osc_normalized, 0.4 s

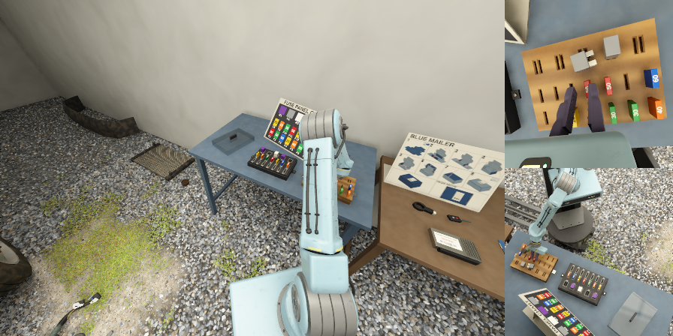R 541 -366 86, 43 -38 -82, -66 -75 0, 19. Base. Head -12 43. Camera 21 168 713, 72 -15 -68, -20 -98 0

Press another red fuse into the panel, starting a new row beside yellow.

[-0.012, -0.006, -0.038, 0.000, 0.000, 0.000, 0.48, 0.000, 0.000, 0.000, 0.000, 0.000]
